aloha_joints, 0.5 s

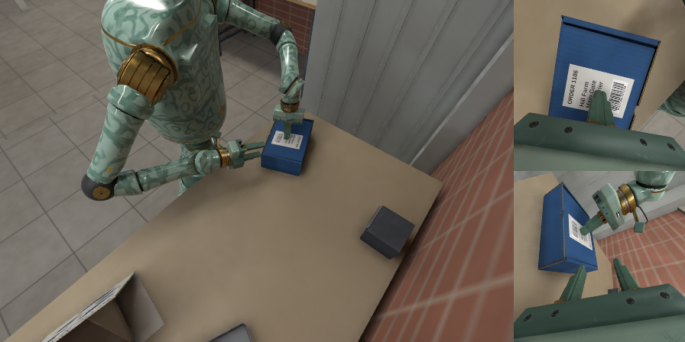R joints -33 41 -18 133 -15 -6 -43, 318 -153 151, 80 56 -20, 27 -3 96, 50. L joints 70 17 -91 96 91 -86 8, 406 -16 96, 2 -21 -98, -99 12 -5, 0. Torso joints 388. Base. Camera 428 -728 836, -12 57 -81, 98 18 -2
[1.216, 0.298, -1.583, 1.677, 1.587, -1.500, 0.134, 0.00, -0.568, 0.707, -0.313, 2.320, -0.270, -0.110, -0.747, 0.45, 0.388, 0.000, 0.000, 0.000]

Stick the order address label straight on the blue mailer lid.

[1.242, 0.291, -1.583, 1.671, 1.703, -1.542, 0.143, 0.00, -0.607, 0.737, -0.249, 2.323, -0.263, -0.061, -0.735, 0.45, 0.388, 0.000, 0.000, 0.000]
